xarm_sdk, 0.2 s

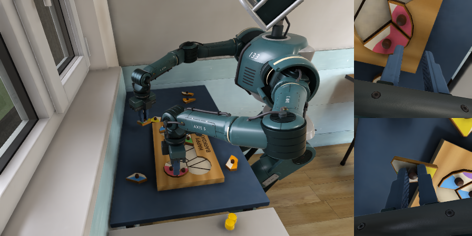R 572 24 95, 7 -8 -99, -73 -68 0, 14. L 424 328 85, 3 0 -100, -18 98 -1, 28. Base. Camera 397 887 656, 2 -84 -55, -100 0 -4
right.set_servo_cartesian([571.9, 23.7, 94.5, 180.0, -6.2, -47.0])
right.set_gripper_position(109)
left.set_servo_cartesian([423.5, 328.4, 84.9, -179.7, 2.0, -169.9])
left.set_gripper_position(216)
base.move(0.0, 0.0, 0.0)

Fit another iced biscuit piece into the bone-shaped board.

right.set_servo_cartesian([546.4, 42.1, 94.7, 179.7, -5.8, -70.1])
right.set_gripper_position(85)
left.set_servo_cartesian([453.8, 323.1, 81.7, -179.7, 3.0, -170.3])
base.move(-0.1, -0.1, 0.0)
